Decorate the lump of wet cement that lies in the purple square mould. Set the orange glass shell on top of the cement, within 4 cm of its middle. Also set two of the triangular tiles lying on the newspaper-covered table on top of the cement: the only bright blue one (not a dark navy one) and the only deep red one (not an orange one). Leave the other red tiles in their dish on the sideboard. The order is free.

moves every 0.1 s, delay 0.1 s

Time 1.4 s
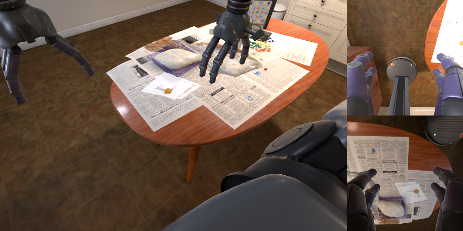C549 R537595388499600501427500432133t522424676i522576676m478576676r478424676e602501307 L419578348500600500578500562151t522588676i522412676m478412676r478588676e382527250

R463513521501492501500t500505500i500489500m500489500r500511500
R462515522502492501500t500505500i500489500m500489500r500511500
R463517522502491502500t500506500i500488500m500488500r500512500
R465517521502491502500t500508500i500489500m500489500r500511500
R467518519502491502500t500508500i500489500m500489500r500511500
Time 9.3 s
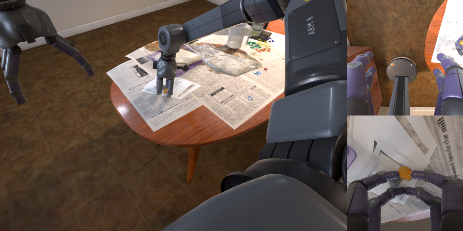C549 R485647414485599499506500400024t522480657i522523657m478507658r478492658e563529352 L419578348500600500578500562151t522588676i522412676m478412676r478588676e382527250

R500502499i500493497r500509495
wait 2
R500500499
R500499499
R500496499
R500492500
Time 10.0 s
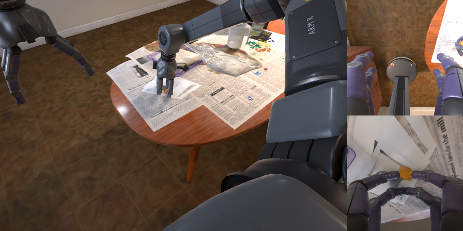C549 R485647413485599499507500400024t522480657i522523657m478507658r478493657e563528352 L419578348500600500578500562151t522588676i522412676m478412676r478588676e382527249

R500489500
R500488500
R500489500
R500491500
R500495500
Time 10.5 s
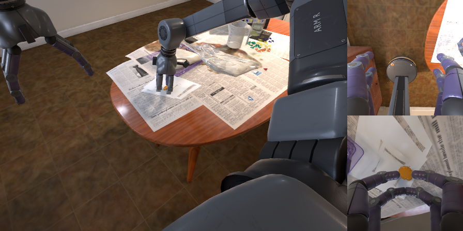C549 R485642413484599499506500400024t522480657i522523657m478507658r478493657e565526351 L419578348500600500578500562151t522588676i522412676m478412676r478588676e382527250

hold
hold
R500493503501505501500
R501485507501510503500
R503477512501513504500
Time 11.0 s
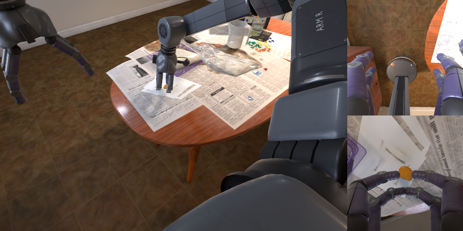C549 R485639414483599501501501400024t522480657i522523657m478507658r478493657e567525350 L419578348500600500578500562151t522588676i522412676m478412676r478588676e382527249

R504472517501515504500
R505467525501516503500
R506465533502516503500
R507466539502517504500
R508469542502518504500
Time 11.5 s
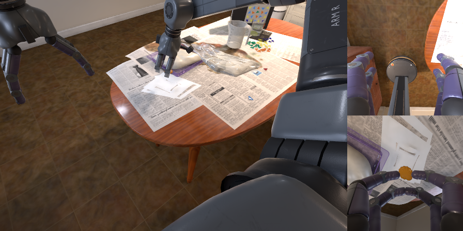C549 R487624426478597508475502403024t522480657i522523657m478507658r478493657e569521348 L419578348500600500578500562151t522588676i522412676m478412676r478588676e382527250

R509473544503518503500
R509477546504518503500
R509480547504518503500
R510483548504517503500
R510486549505517503500
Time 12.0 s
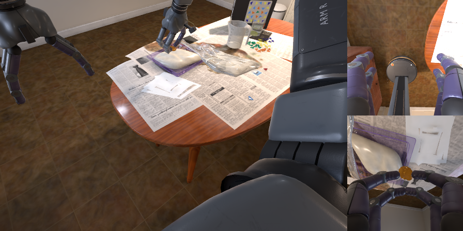C549 R492609451476595521444504417024t522480657i522523657m478507658r478493657e562521350 L419578348500600500578500562151t522588676i522412676m478412676r478588676e382527250

R510489548505517502500
R509493543504515502500
R508497535504514502500
R506500526504511501500
R504500519503508500500
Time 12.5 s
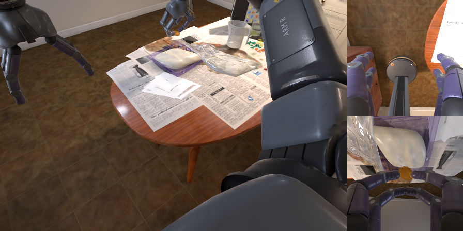C549 R498604476480592533422505438024t522480657i522523657m478507658r478493657e549529355 L419578348500600500578500562151t522588676i522412676m478412676r478588676e382527249

R502500510502504500500
hold
hold
R500499500501500500500
hold
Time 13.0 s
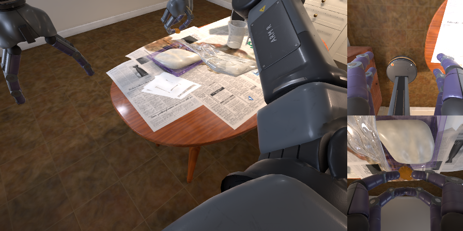C549 R499604481482591537417506444024t522480657i522523657m478507658r478493657e545533356 L419578348500600500578500562151t522588676i522412676m478412676r478588676e382527249

hold
hold
R500504499e500505500 L500504500e500504500
R500510499e500511500 L500510500e500510500
R500518500e500518500 L500517500e500518500
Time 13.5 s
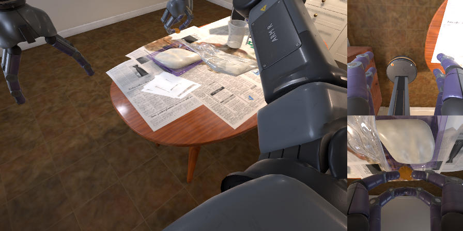C549 R499604481482591537417507444024t522480657i522523657m478507658r478493657e545532356 L419578348500600500578500562151t522588676i522412676m478412676r478588676e382527250

R500523501e500522500 L500523500e499522500
R500528500e500524501 L500528500e499524500
R500524500e500522500 L500524500e499522500
R500520499e500520500 L500520499e500521500
R500519499e500521500 L500520499e500521500
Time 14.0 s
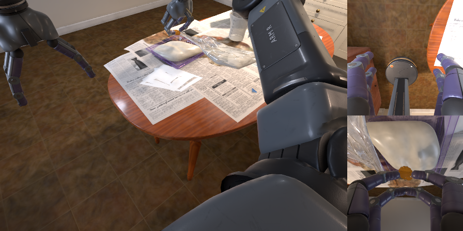C549 R499606481482591537417507444024t522480657i522523657m478507658r478493657e545532356 L419580348500600500578500562151t522588676i522412676m478412676r478588676e382527249

R500520500e500522500 L500521499e500522500
R500521500e499522500 L500521500e500521500
R500522500e499522500 L500522500e500521500
R500521500e500522500 L500521500e500522500
R500516500e500520500 L500517500e500520500
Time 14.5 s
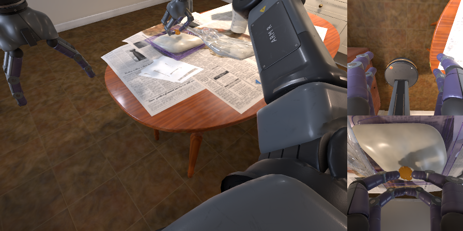C549 R499606481482591537417507444024t522480657i522523657m478507658r478493657e545532356 L419580348500600500578500562151t522588676i522412676m478412676r478588676e382527249

R500510499e500515500 L500510500e501514500
L500503499
L500500499
hold
hold
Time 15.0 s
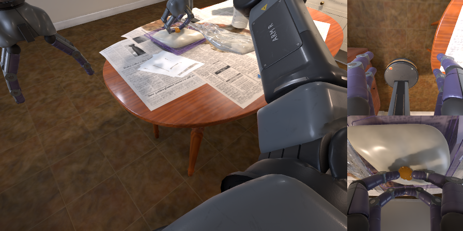C549 R499603481482591537417507444024t522480657i522523657m478507658r478493657e545532356 L419577348500600500578500562151t522588676i522412676m478412676r478588676e382527250

hold
Rt500504498m500492496r500508496
Rt500501499i500496498m500501498r500499498
Rt500495501i500502499m500514499r500486499
Rt500492499i500505499m500517498r500480498
Rt500492500i500506500m500519500r500482500
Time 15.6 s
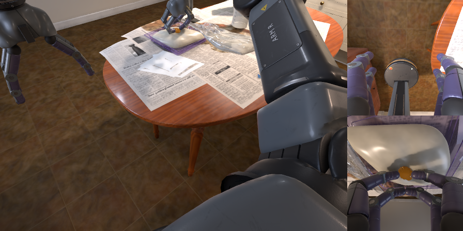C549 R499604481482591537417507444025t522479657i522523656m478509656r478490656e545532356 L419578348500600500578500562151t522588676i522412676m478412676r478588676e382527250

Rt500495499i500506501m500512500r500489500
Rt500498500i500505501
Ri500505501
hold
Rt500501500 L500500500
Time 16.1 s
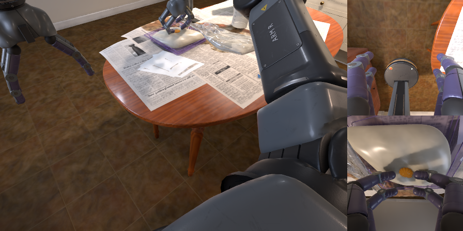C549 R499604481482591537418507444039t522471656i522529655m478528656r478472656e546532356 L419578348500600500578500562151t522588676i522412676m478412676r478588676e382527249

R500499499
R503495497i500502501
R507490494t500506500i500497501m500495500r500505500
R513486488498501500500t500505500i500495500
R520485482497501499500
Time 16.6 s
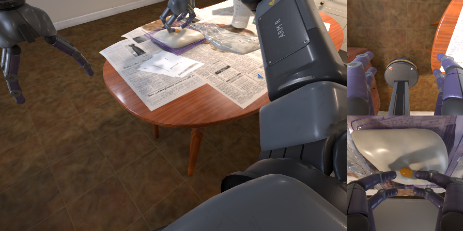C549 R501601479482591537417507444036t522475656i522529656m478526656r478474656e548529355 L419578348500600500578500562151t522588676i522412676m478412676r478588676e382527249

R528485475497501498500i500495500
R534487469496502498500t500499499i500497499m500497499r500503499
R538490465496502499500t500498500i500499500m500499500r500501500
R539493464496501499500t500499499i500498499m500498499r500502499
R538495465495501498500t500501500i500499500m500501500r500499500e541492479
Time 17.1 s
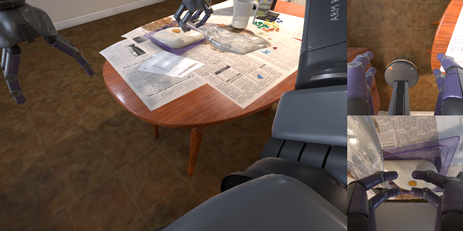C549 R518595463485593533416506446029t522476656i522524656m478522656r478478656e567516347 L419578348500600500578500562151t522588676i522412676m478412676r478588676e382527250

R536497467495502498500t500502500e539499480
R535499469495502498500
R534500470495501498500
R533500470495501498500e525497479
R533502470495502498500e518487476
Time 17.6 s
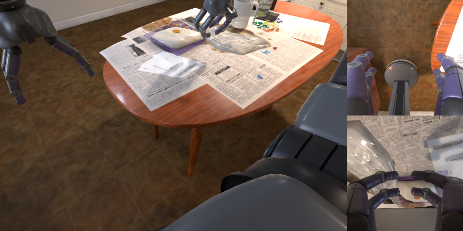C549 R537594445488596526415504448027t522477656i522523656m478523656r478477656e589515334 L419578348500600500578500562151t522588676i522412676m478412676r478588676e382527249

R534502469496502498500e513480475
R537503468495502498500e515483473
R539504466495502498500e517489472
R541507465495502498500e517491471
R541509465495502498500
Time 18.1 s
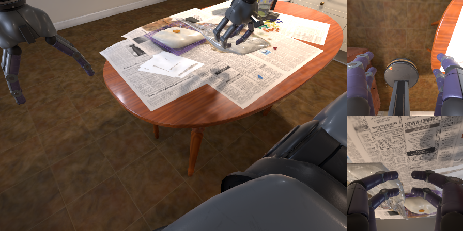C549 R556596427491598520413502450027t522477656i522523656m478523656r478477656e599508320 L419578348500600500578500562151t522588676i522412676m478412676r478588676e382527250

R541512465495502498500
R540514466495502498500
R535516470495502499500
R528517476496502499500
R520517484496502498500
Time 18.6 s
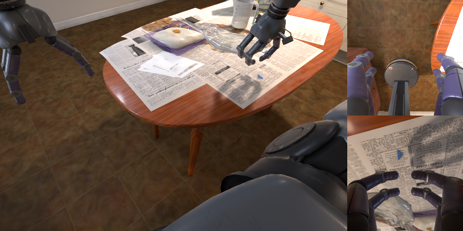C549 R576604409493599513412500453027t522477656i522523656m478523656r478477656e606505305 L419578348500600500578500562151t522588676i522412676m478412676r478588676e382527250

R513515490496501498500
R507511494
R504507497
R502504498
hold
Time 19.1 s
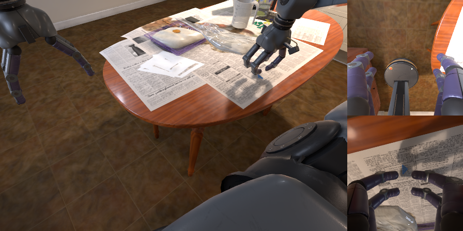C549 R582611405495599509411500454027t522477656i522523656m478523656r478477656e607505303 L419578348500600500578500562151t522588676i522412676m478412676r478588676e382527249

hold
hold
R500506500500501500500
R500512500500502500500
R500514500
R500512501500501500500
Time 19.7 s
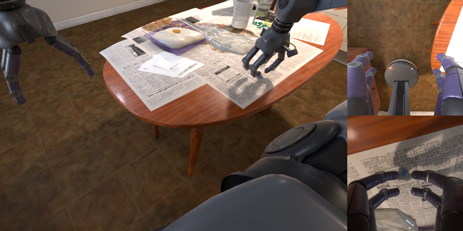C549 R582614405495599509411500455027t522477656i522523656m478523656r478477656e607505304 L419578348500600500578500562151t522588676i522412676m478412676r478588676e382527250

R500509500
R500506500
hold
hold
hold
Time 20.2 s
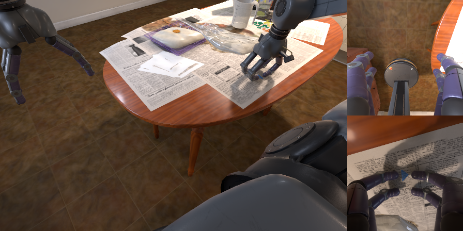C549 R582618405495600509410500456026t522477656i522523656m478523656r478477656e607507306 L419578348500600500578500562151t522588676i522412676m478412676r478588676e382527249

hold
R500500500
R500501500t500504500i500495500m500495500r500505500
hold
Rt500504500
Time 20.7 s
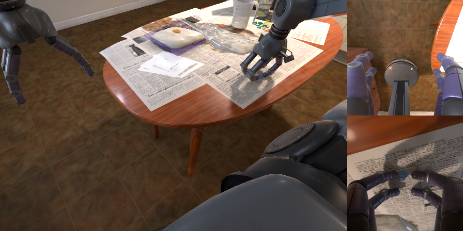C549 R582618405496599509410500456026t522478656i522523656m478522656r478478656e607507306 L419578348500600500578500562151t522588676i522412676m478412676r478588676e382527250

Rt500503500i500495500m500495500r500505500
Rt500503500i500495500m500495500r500505500
Rm500495500
Rt500503500i500495500m500495500r500505500
Rt500503500i500495500m500495500r500505500
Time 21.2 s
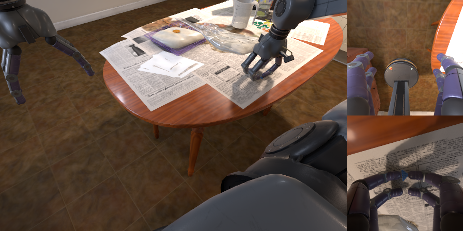C549 R582618405496600509410500456013t522483655i522516656m478514656r478486656e607507306 L419578348500600500578500562151t522588676i522412676m478412676r478588676e382527250

R499501500t500504500m500495500r500505500
Rt500499500i500501500m500495500r500505500
Rt500499500i500501500m500495500r500505500
R500501500m500495500r500505500
Rm500494500r500505500
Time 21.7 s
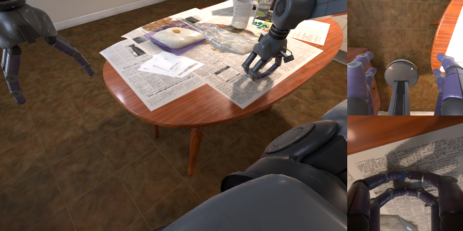C549 R582618405496600509410500456010t522484655i522513656m478508656r478492656e607507306 L419578348500600500578500562151t522588676i522412676m478412676r478588676e382527250

Rm500494499r500506499
Rt500502500i500498499m500496497r500504497
R500501500t500505499i500495498m500493495r500507495
Ri500494497m500492494r500508494
Rt500505498i500493497
